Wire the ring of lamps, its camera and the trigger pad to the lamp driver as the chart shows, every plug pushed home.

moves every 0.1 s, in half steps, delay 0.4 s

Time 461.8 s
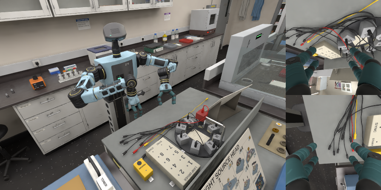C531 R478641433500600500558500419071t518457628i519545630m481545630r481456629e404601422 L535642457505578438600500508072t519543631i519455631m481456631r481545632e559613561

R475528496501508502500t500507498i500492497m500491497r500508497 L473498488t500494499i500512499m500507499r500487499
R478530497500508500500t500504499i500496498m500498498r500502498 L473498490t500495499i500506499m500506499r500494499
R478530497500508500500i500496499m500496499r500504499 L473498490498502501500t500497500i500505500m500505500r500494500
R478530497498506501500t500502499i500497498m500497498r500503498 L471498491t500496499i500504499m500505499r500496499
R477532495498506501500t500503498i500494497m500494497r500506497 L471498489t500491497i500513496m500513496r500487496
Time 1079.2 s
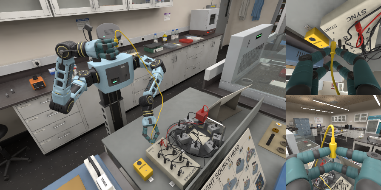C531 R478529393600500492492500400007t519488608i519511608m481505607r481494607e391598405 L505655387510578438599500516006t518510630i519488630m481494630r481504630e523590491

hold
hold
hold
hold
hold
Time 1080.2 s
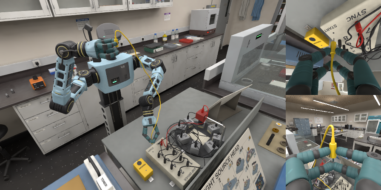C531 R478529393600500492492500400007t519488608i519511608m481505607r481494607e391598405 L505655387510578438599500516006t518510630i519488630m481494630r481504630e523590491

hold
hold
hold
hold
hold
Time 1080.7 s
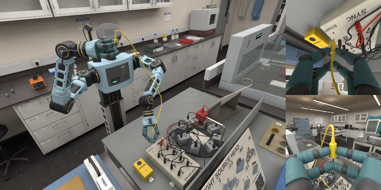C531 R478529393600500492492500400007t519488608i519511608m481505607r481494607e391598405 L505655387510578438599500516006t518510630i519488630m481494630r481504630e523590491

L502514499501500502500
L504530494502500506500
L505536490502500506500
R501498504 L505532490502498506500
Ri500489492 L502526493
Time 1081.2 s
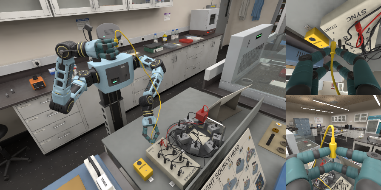C531 R478529393600500492492500400007t519488608i519511608m481505607r481494607e391598405 L506655387510578438599500516006t518510630i519488630m481494630r481504630e523590491

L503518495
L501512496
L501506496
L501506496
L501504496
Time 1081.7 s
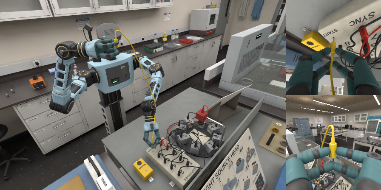C531 R478529393600500492492500400007t519488608i519511608m481505607r481494607e391598405 L506662384508579439598504517006t518510630i519488630m481494630r481504630e520596489

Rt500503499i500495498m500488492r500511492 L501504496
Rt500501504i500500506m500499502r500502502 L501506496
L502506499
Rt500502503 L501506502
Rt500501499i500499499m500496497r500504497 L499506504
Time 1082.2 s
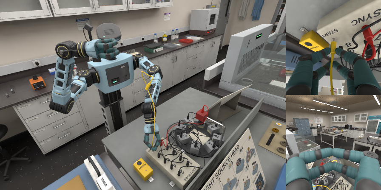C531 R478529393600500492492500400000t519493605i519504603m481505607r481494607e391598405 L507664382508579439598504517006t518510630i519488630m481494630r481504630e517599488

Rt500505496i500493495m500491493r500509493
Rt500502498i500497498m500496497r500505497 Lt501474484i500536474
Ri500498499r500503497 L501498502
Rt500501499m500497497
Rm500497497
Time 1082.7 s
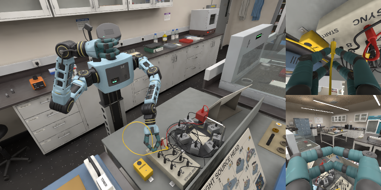C531 R478529393600500492492500400000t519493609i519506609m481506610r481494610e391598405 L507665381508579439598504517006t518510630i519488630m481494630r481504630e516601488

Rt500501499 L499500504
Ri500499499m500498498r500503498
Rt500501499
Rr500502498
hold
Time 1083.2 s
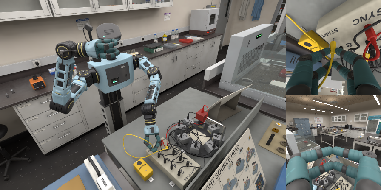C531 R479529393600500492492500400000t519493609i519505609m481506610r481493609e391598405 L507665381508579439598504517006t519510630i519487630m481494630r481504630e515601488

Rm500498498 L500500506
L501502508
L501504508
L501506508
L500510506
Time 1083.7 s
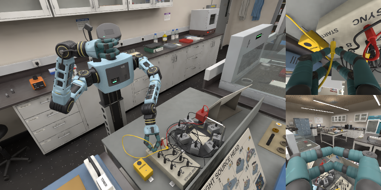C531 R478529393600500492492500400000t519492609i519505609m481506609r481493609e391598405 L507665381508579439598504517006t519510630i519487630m481494630r481504630e516601488

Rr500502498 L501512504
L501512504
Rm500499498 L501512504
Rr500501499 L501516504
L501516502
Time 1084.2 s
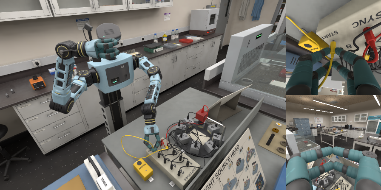C531 R478529393600500492492500400000t519492609i519505609m481506609r481493609e391598405 L507666382508579439599503517006t519510630i519487630m481494630r481504630e517601488

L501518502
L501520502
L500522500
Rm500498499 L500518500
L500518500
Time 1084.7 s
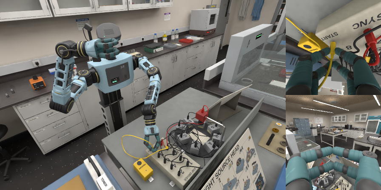C531 R478529394600500492492499400000t519492609i519505609m481506608r481493609e391598405 L507667382508579439598504517006t519509630i519487630m481494630r481504630e516602488

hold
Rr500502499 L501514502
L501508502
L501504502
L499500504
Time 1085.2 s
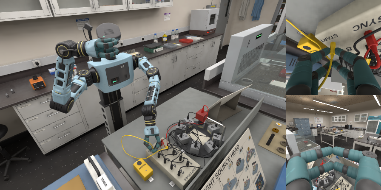C531 R478529394600500492492499400000t519492609i519505609m481506608r481493609e391598405 L507668382508579439598504517006t519509629i519487630m481494630r481504630e515603487

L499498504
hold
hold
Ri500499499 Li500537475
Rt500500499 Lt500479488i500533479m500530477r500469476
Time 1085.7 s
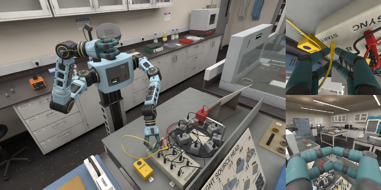C531 R478529393600500492492500400000t519492609i519505609m481506608r481493608e391598405 L507668382508579439598504517006t519509630i519487630m481494630r481504630e516602488

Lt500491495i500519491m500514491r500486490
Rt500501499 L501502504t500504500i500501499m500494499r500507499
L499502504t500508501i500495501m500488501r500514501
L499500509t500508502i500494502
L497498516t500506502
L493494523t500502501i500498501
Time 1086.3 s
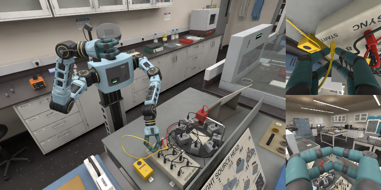C531 R478529393600500492492500400000t519492609i519505608m481506608r481493608e391598405 L507668382508579439599504517007t519510630i519487630m481494630r481504630e516602488

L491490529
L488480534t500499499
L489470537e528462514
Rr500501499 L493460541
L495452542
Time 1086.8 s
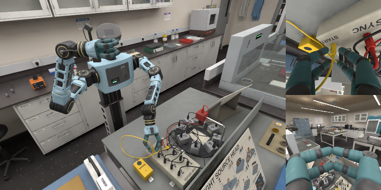C531 R479529393600500492492500400000t519492608i519505608m481506608r481493608e391598405 L506668384508579439598504517021t519519632i519482632m481482631r481517631e519600489

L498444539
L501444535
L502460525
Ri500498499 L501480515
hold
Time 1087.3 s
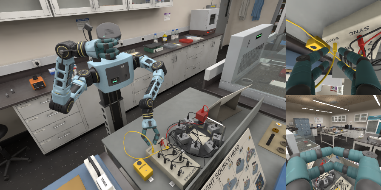C531 R478529393600500492492500400000t519492608i519505608m481506608r481493608e390597405 L504661391508579439598503517020t519518631i519482632m481482631r481517631e525592493

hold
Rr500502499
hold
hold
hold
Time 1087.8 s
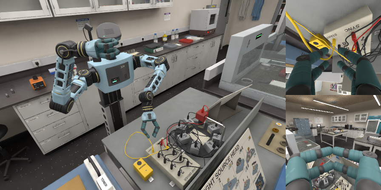C531 R478529393600500492492500400000t519492608i519505608m481506608r481493608e390597405 L504654396508579439598504517020t519518631i519482632m481482631r481517631e529587496

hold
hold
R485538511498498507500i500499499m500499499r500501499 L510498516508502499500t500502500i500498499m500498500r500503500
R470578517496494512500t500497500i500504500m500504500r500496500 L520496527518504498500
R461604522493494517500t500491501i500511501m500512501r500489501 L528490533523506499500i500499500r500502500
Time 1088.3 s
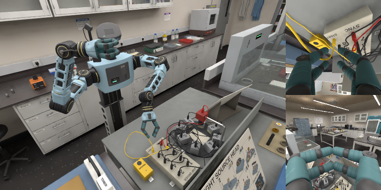C531 R478529393600500492492500400000t519492608i519505608m481506608r481493608e390597405 L504654396508579439598504517020t519518631i519482632m481482631r481517631e529587496

R456608521494492519500t500489501i500514501m500515501r500486501 L529484530523506499500
R459610522494492521500m500511500 L536478524521504499500
R461610522494490521500t500496500i500506500r500494500 L541472516519502500500
R463610521493490523500m500501500r500498500 L543468502515500501500
R463610521492490526500 L542464492509500501500
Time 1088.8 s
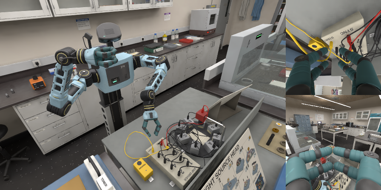C531 R474540395600505494494497400004t519489609i519509608m481510609r481490609e382604407 L507653399507584446599502515023t519520631i519480631m481481631r481520631e531586498

R462608519491488530500r500501500 L540462482504500501500e483494487
R464606519490486533500 L537462477
R467604515489486535500m500499500 L526472483
R469604515490484539500r500501500
R471604514489484542500
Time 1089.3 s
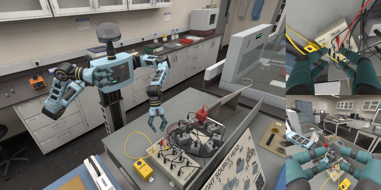C531 R465566399598520499501491400023t519481609i519519609m481520609r481479609e367615415 L516647401506590457599500513024t519520631i519480631m481480631r481520631e532585498

R471602514489484542500
R470602512487484542500 L501498504500500500500
R468602513489484542500
R470600512488484540500 L499500503
R472592512488484538500
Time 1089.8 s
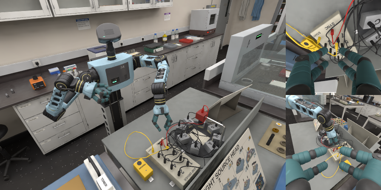C531 R457590401589545506515485402023t519481609i519520609m481520609r481480609e363622420 L521642398505591458599500513024t519520631i519480631m481480631r481520631e529584497

R480562511493490528500
R490530508
hold
hold
hold
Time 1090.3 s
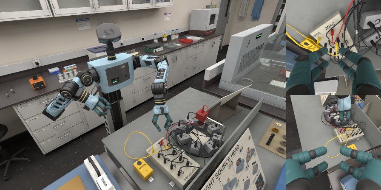C531 R450614403570570510532482407023t519481609i519520609m481519609r481481609e359624424 L521642398505591458599500513024t519520631i519480631m481480631r481520631e529584497

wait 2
L502498506
L504498505 B500500499
L507498508 B500499498
L508498510500498500500 B500499496
L510498511 B500498495
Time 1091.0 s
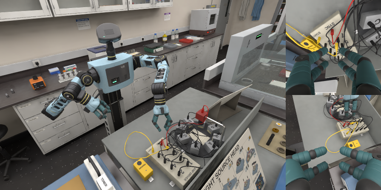C531 R449618404565575511534483408023t519481609i519520609m481519609r481481609e358623424 L521642398505591458599500513024t519520631i519480631m481480631r481520631e529584497

L513498514500496500500 B500498494
L518498517 B500498494
L522500520500496500500 B501497492
L525500523500496500500 B501497491
L527500525500494500500 B500497490
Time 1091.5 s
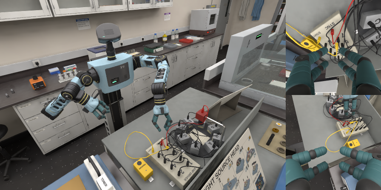C531 R447618403565575510533483407023t519481609i519520609m481519609r481481609e356623425 L520642397505591458599500513024t519520631i519480631m481480631r481520631e530584496

L530498526 B500496489
L531496530500494500500 B501495488
L534498531500494500500 B501495487
L538500531500494500500 B500495486
L541500535500492500500e524488528 B500495485
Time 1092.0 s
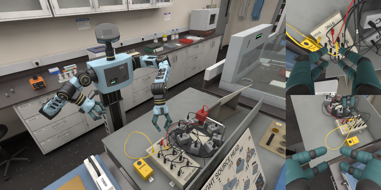C531 R442618401566575508530483406023t519481609i519520609m481519609r481481609e352623426 L520642397505591458599500513024t519520631i519480631m481480631r481520631e532583496

L543498538500492500500 B501495484
L545498540500492500500 B501494483
L547498539500492500500 B501494482
L550500540502492499500 B500494481
L551500544502490499500 B500493481
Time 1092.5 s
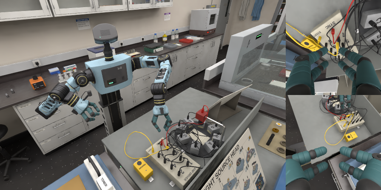C531 R434618399566575505525483405023t519481609i519520609m481519609r481481609e345623429 L520642397506590457599500513024t519520631i519480631m481480631r481520631e535582495

L554498547500490500500 B501493480
L554498547500490500500 B501493479
L558500546501490502500e529496543 B501493479
L558500548503490501500e528494545 B501492479
L559498550502490499500e529498547 B501492478
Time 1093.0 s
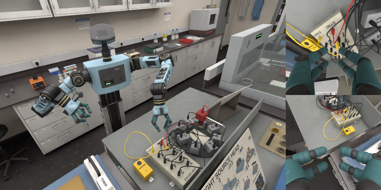C531 R422618397566575499518483403023t519481609i519520609m481519609r481481609e335623433 L520642397506590458599500513024t519520631i519480631m481480631r481520631e538580493

L560498552502488499500e527496550 B501492477
L562498553500488500500 B501492476
L564500552500488500500 B500492476
L564500552500488500500 B500492476
L565500554500488500500 B501492476
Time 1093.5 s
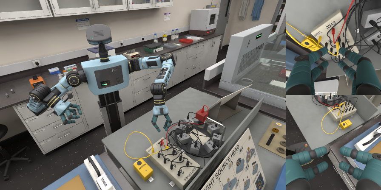C531 R410618395566575494511483402023t519481609i519520609m481519609r481481609e326623437 L520642397505590458599500512024t519520631i519480631m481480631r481520631e539579492

L565498554502488499500 B501491476
L567500553502488499500 B501491476
L565500554502488499500e522504558 B501492476
L565500556500488500500 B501492475
L565498556500490500500 B501491475
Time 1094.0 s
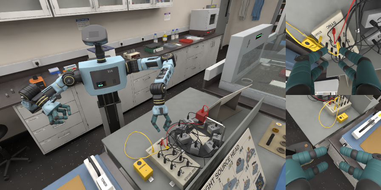C531 R394618395565575488502483401023t519481609i519520609m481519609r481481609e315623444 L519642397505590457599500513024t519520631i519480631m481480631r481520631e540580492

L565498554500488500500 B501491475
L564498552502488499500 B501492476
L564500552502488499500 B501492476
L567500553502488499500 B501491476
L564500552500488500500 B500491476
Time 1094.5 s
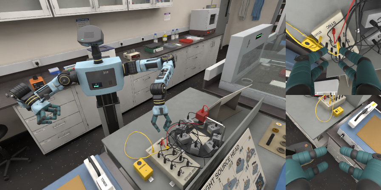C531 R377618395564575482491483402023t519481609i519520609m481519609r481481609e303623454 L519642397505590457599500512024t519520631i519480631m481480631r481520631e540583493

L562498551500488500500 B500492477
L560498552500488500500 B501492477
L562500551502490499500 B501492477
L560502547502490499500 B501493478
L558500546502490499500 B501493478
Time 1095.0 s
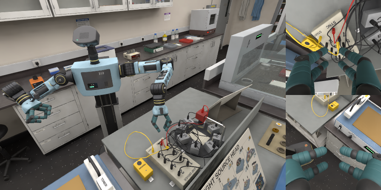C531 R364618397562575476483483403023t519481609i519520609m481519609r481481609e295623461 L519642396505590458599500512024t519520631i519480631m481480631r481520631e538588494

L556500547500488500500 B501493479
L553498545500490500500 B500493480
L551500546499490498500 B500493480
L551498544499490498500 B501493481
L550500540500490500500 B501494482
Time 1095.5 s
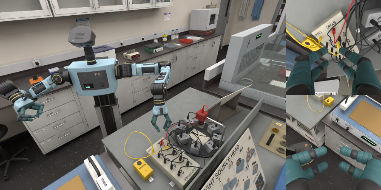C531 R350618401560575471475483405023t519481609i519520609m481519609r481481609e287623470 L519642396505591458599501512024t519520631i519480631m481480631r481520631e534594494

L548500536502492499500 B501494483
L546500535502492499500e496522531 B501494483
L541498535500492500500e495526529 B501494484
L539498533500492500500 B500495485
L536500532500494500500 B500496486
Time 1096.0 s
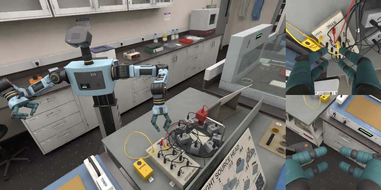C531 R338618405557575467468483407023t519481609i519520609m481519609r481481609e281623478 L519642397505590457599500512024t519520631i519480631m481480631r481520631e529599495

L536500530500494500500 B500496487
L532500527499494498500 B501496489
L529500524501494497500 B501496490
L524500521502494499500 B500496490
L523498519 B500497491
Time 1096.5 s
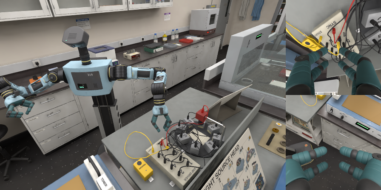C531 R329618408555575463462483409023t519481609i519520609m481519609r481481609e276623485 L519642396504590458599501512024t519520631i519480631m481480631r481520631e525604495

L519496519500496500500 B500498492
L518498517 B500498494
L517500513500496500500 B500498495
L512500511 B501498496
L507500508 B501499497
